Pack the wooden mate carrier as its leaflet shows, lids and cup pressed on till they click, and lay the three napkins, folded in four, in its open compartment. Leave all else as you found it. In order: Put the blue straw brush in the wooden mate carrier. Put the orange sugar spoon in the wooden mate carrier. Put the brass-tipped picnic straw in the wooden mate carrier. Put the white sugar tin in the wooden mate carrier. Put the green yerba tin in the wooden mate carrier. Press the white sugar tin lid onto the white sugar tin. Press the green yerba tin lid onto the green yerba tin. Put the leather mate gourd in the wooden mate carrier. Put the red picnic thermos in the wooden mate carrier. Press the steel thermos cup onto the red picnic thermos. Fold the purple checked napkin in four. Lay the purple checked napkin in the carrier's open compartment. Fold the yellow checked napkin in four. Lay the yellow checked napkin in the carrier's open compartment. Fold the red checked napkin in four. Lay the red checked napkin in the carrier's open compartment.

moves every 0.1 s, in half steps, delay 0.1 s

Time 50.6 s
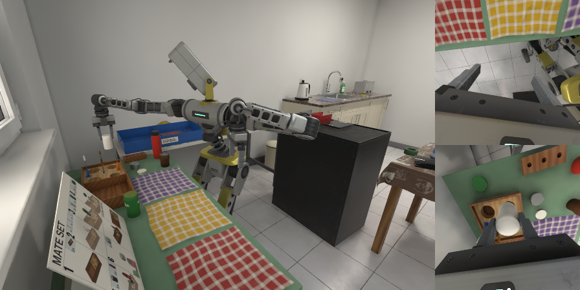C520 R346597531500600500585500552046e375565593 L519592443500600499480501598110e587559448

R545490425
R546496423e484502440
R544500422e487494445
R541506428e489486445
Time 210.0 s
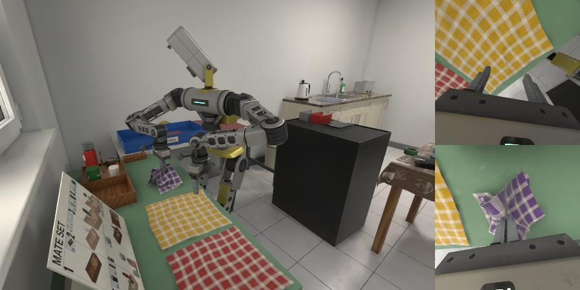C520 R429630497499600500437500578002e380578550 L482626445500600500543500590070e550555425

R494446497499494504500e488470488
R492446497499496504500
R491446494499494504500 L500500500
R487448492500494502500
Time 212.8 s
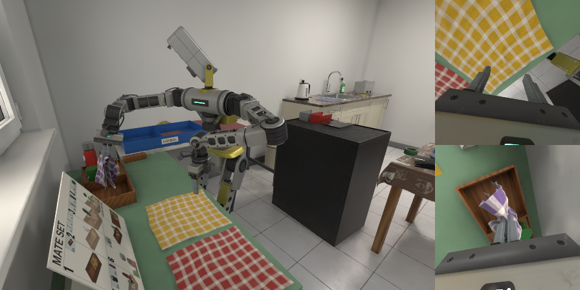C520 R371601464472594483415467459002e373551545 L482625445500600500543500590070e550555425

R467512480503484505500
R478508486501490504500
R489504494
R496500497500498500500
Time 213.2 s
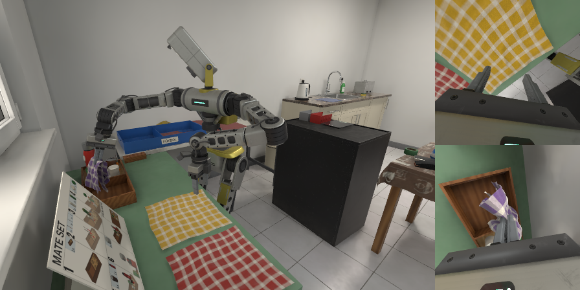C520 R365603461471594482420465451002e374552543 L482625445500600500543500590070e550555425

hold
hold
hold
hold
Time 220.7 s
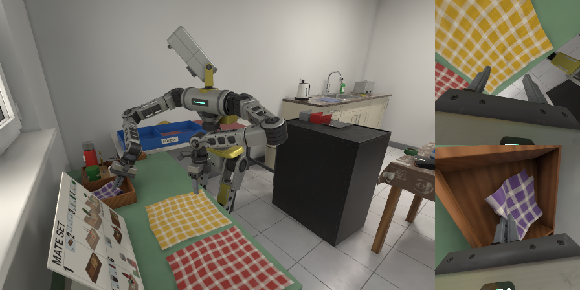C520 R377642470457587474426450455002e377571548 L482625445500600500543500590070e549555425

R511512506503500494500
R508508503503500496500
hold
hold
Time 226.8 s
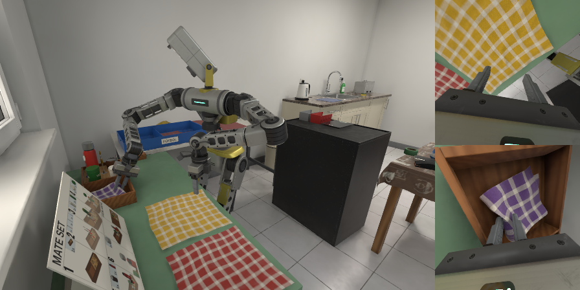C520 R379641471460588476425453454020e377571549 L482625445500600500543500590070e549555425

R515464509
R517464507500500498503
R519464505503500496500e492478499
R524462502503500494507
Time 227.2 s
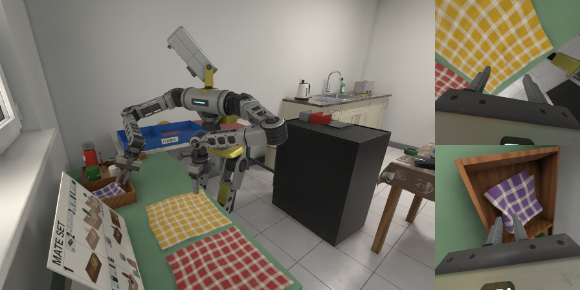C520 R383632473461589476424454454023e375567550 L482626445500600500543500590070e549555425

R533456498506500491500
R537452496508500489504
R538456494508500489500
R531464495506500491500
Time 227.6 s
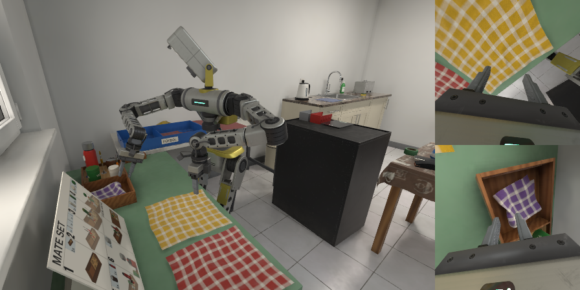C520 R391622472467592480421462452033e375563546 L482625445500600500543500590070e550555425

R523472496503500492500
R514482498
R506490499502500498500
R502498500502500500503
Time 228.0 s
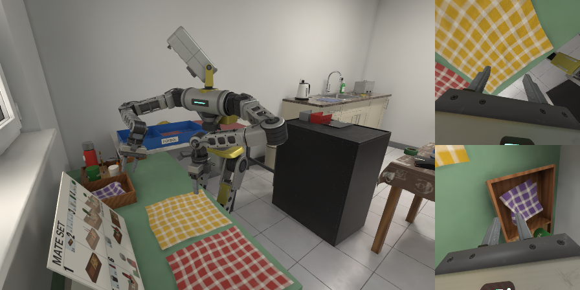C520 R394618472471594482420465451033e375561545 L482625445500600500543500590070e550555425

R500500500500500500500
R500502500
hold
hold
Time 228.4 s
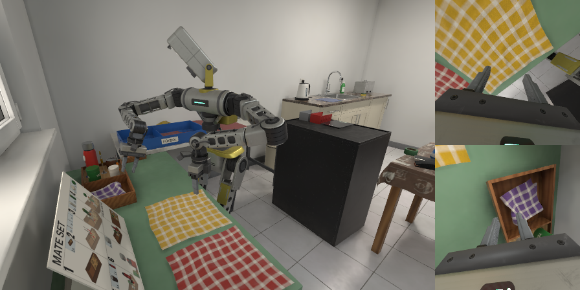C520 R394618472471594482420466451036e375561544 L482625445500600500543500590070e550555425

hold
R511500498500500498500 L499500492500504500500
R523502494503500496505 L497502481500508500500
R539506488505500493500 L498504467500514500500
R554508483506500491511 L497504457500520500500
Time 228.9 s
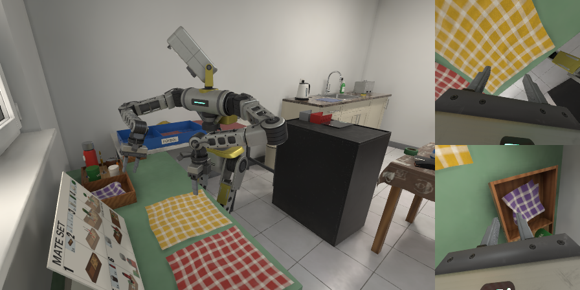C520 R398618471473595483419468451041e376562541 L482626443500600500547499588070e550555425

R571508478506502489500 L494504442498526502500e500490500
R583510476508502487507 L493508434500532502500e500486498
R590512475509502485500 L494512430500534500500e496492497
R592516473509502483505 L491514432500534500500
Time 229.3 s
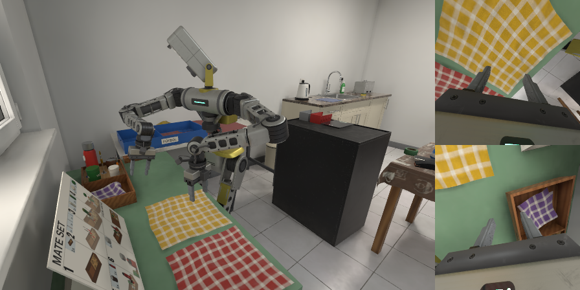C520 R413621466481598489416478450054e383565529 L481627430500600500564500577070e550553425

R588522474509502485500 L491516444498530500500
R583534478506502489504 L493520460498524500500
R579542479506502491500 L493524472500520500500
R577544479506502491504 L492526478500518500500
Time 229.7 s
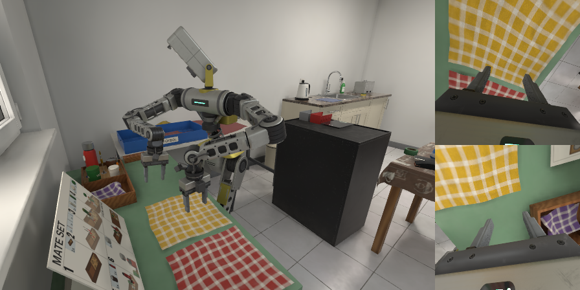C520 R432627461491599495414489451063e393571518 L479631419500600500579500562070e547554424

R574544480504500490500 L491526482500516500500
R572544482504502490503 L493526485500514500500
R560540484504502490500 L494526487500514500500
R547538488503502492500 L496526489498512500500
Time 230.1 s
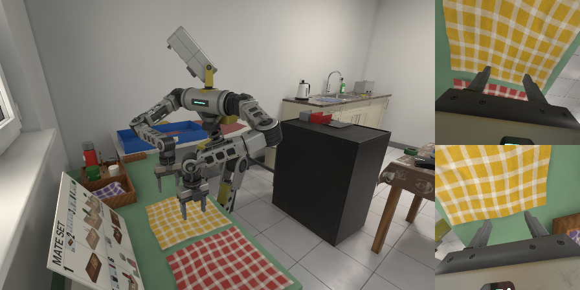C520 R446635457497600498413496451070e402575513 L477636415500600501585499553070e544556424

R530538493 L497532491
R517538495 L497536495500502500500
R507530497 L496532497
R500524500 L500526498
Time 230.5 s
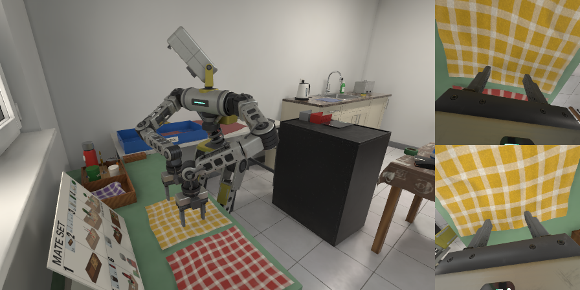C520 R454643455500600500412500452070e409579510 L476643413501600500588500548070e541559424

R500516500 L500518500
R500512500 L500512500
R500512500 L500510500
R500512500 L500510500
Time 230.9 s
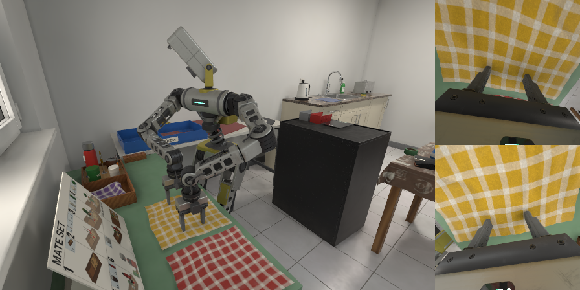C520 R454648455500600500412500452070e410581511 L476648413500600500588500548070e540562425

R500510500 L500512500
R500510500 L500510500
L502508500
hold
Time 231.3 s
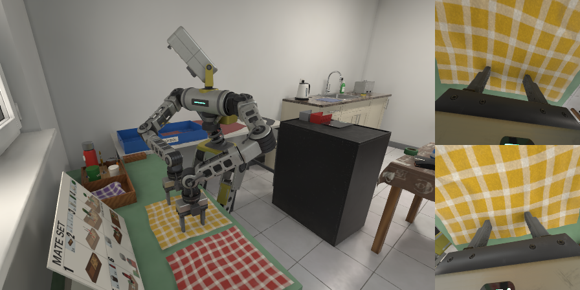C520 R454649455500600500412500452070e410582511 L476649413500600500588500548070e540562425

hold
R498508500500500500490 L502508500500500500491
R498508500500500500490
hold
R498508502500500500503
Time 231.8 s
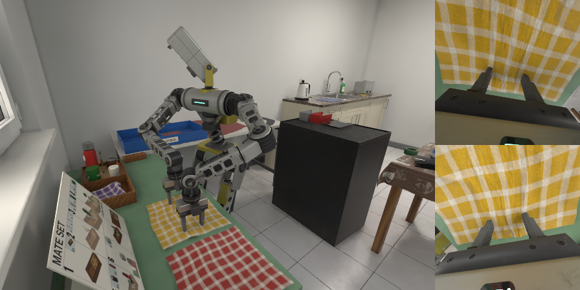C520 R454649455500600500412500452060e410582511 L476649413500600500588500548061e540562425

R498508502500500500493 L502508500500500500492
R498508500502500500490
hold
hold
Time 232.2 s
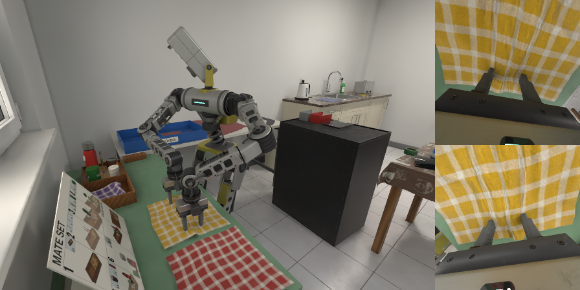C520 R454649455500600500412500452053e411582511 L476649413500600500588500548053e540562425

R498508502500500500490 L502508500500500500490
R498508502500500500490 L502508500500500500490
R498508502500500500503 L502508500500500500503
hold
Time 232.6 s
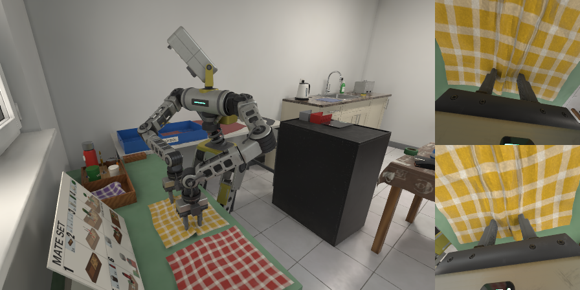C520 R454649455500600500413500452043e410582511 L476649413500600500588500548043e540562425

R498508502502500500490 L502508500500500500490
hold
hold
hold
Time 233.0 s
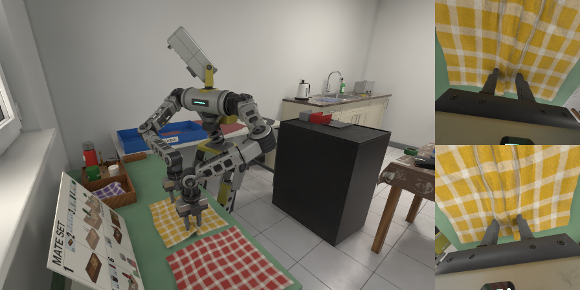C520 R454649455500600500413500451036e410582511 L476649413500600500588500548037e540562425

R500508502500500500490 L502508500500500500490
R500508502500500500490 L502508500500500500490
hold
R498508500502502500492 L502508500500500500490
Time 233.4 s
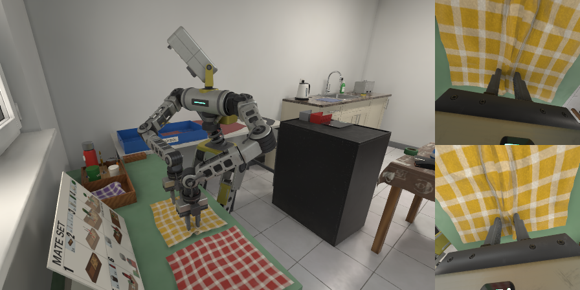C520 R454649455500600499413500451026e410582511 L476649413500600500588500548027e540562425

L502508500500500500490
R498508502500500500500 L502508500500500500503
hold
R498508502500500500492 L502508500502500500490
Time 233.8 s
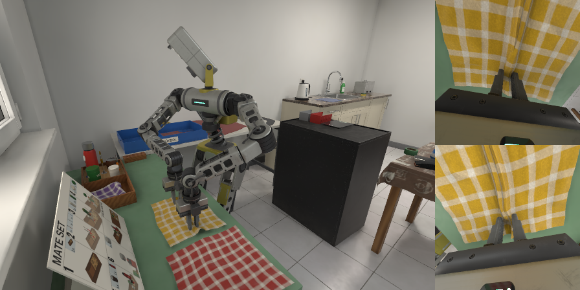C520 R454649455500600499413500452019e410582511 L476649413500600499588501548020e540562425

L502508500502500498490
hold
L502508500500500500503
R498508502502500500494 L502508500500500500495
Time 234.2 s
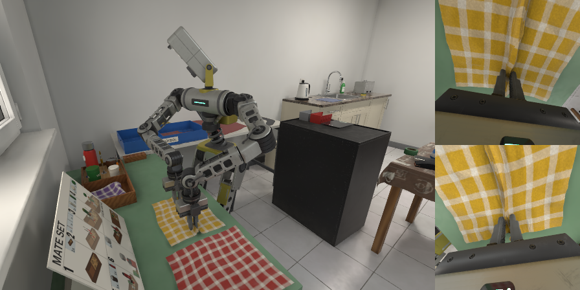C520 R454649455500600499413500451011e410582511 L476649413500600500588500548013e540562425

R498508502502500500494 L502508500500500500494
L502508500500500500495
hold
hold
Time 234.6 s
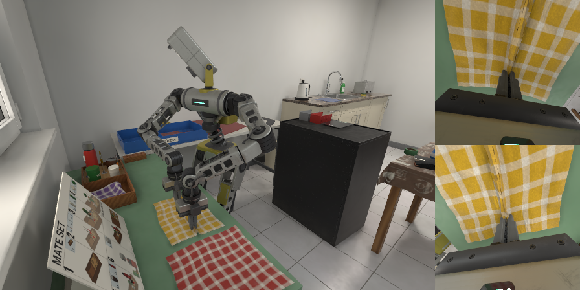C520 R454649455500600500413500451002e410582511 L476649413500600500588501548002e540562425

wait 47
R498496500 L502496500
R496484499500500502500 L500484500500500500500
R496468499497500504500 L498468498498500502500
R496458501497500504500 L496456499497500504500
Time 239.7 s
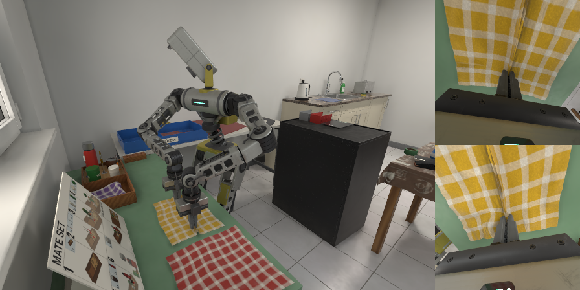C520 R454648454500600500413500451002e410581511 L476648413500600500588500548002e541562425

R496452499499500504500 L496452499497500504500e516474499
R496452499499500504500 L496452497497500504500e516474499
R496452499497500504500 L496454497497500504500e514476498
R494454499497500504500 L496454499499498504500
